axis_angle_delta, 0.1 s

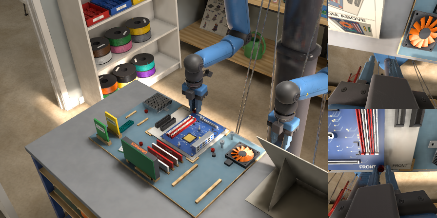R 301 -202 45, 0 0 -100, 18 -98 0, 18. L 289 193 85, 0 0 -100, 1 -100 0, 38. Base. Camera 1231 686 1088, -51 -59 -63, -71 70 -9

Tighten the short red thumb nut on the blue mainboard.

right position: 2.5 0.2 0.0; rotation: -0.46 0.88 0.03 0.2; gripper: 1.8
left position: 0.1 0.0 0.0; rotation: -0.16 0.99 0.00 0.1
base: 0.0 0.0 0.0
